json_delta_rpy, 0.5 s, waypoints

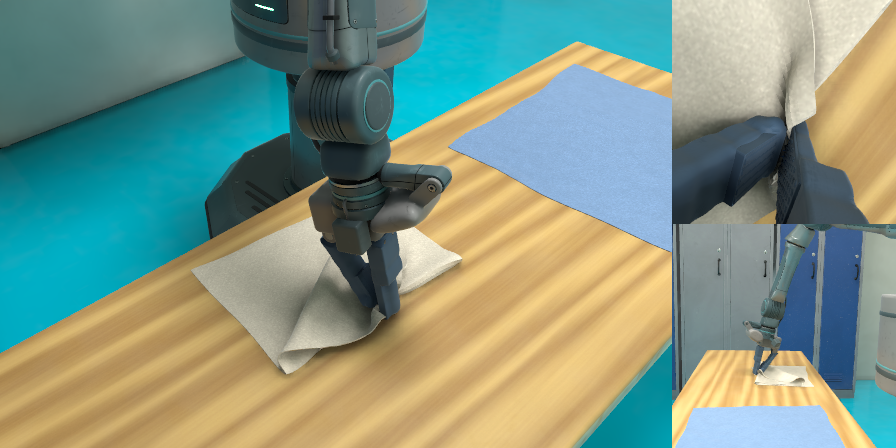R 383 500 13, -6 22 -97, -26 94 23, 2. Camera 819 874 585, -54 -56 -62, -72 69 0

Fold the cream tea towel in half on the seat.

{"arm": {"position": {"x": 6.8, "y": -18.4, "z": 24.5}, "rotation": {"roll": -5.0, "pitch": -4.9, "yaw": 3.5}, "grip": 0.01}}
